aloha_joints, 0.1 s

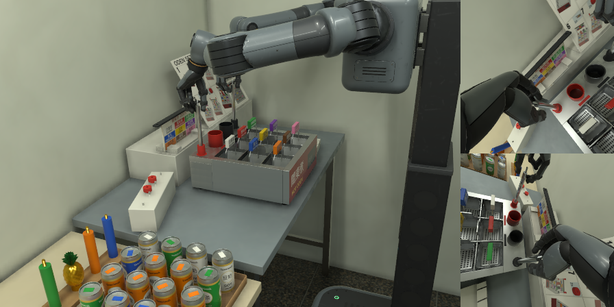R joints 57 67 -60 102 84 -62 -4, 592 -208 295, -16 -18 -97, 63 74 -24, 22, tips 17 28 123, 25 66 125, 6 66 124, -13 40 66. L joints 69 50 -74 104 60 -69 61, 597 64 297, -23 5 -97, -95 20 23, 23, tips 17 -27 124, 25 -66 124, 6 -66 124, -13 -40 66. Torso joints 787. Base. Camera -81 1285 741, 39 -83 -40, -91 -40 -5
[1.206, 0.877, -1.296, 1.814, 1.043, -1.212, 1.063, 0.24, 0.017, -0.027, 0.124, 0.025, -0.066, 0.124, 0.006, -0.066, 0.124, -0.013, -0.040, 0.066, 0.997, 1.164, -1.054, 1.787, 1.466, -1.080, -0.069, 0.23, 0.017, 0.028, 0.123, 0.025, 0.066, 0.125, 0.006, 0.066, 0.124, -0.013, 0.040, 0.066, 0.787, 0.000, 0.000, 0.000]

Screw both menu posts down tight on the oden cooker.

[1.210, 0.807, -1.302, 1.797, 0.965, -1.424, 1.561, 0.15, 0.017, -0.032, 0.124, 0.025, -0.062, 0.124, 0.006, -0.062, 0.124, -0.013, -0.040, 0.066, 1.025, 1.099, -1.021, 1.664, 1.668, -1.191, -0.602, 0.14, 0.017, 0.032, 0.123, 0.025, 0.061, 0.125, 0.006, 0.061, 0.124, -0.013, 0.040, 0.066, 0.788, 0.000, 0.000, 0.000]
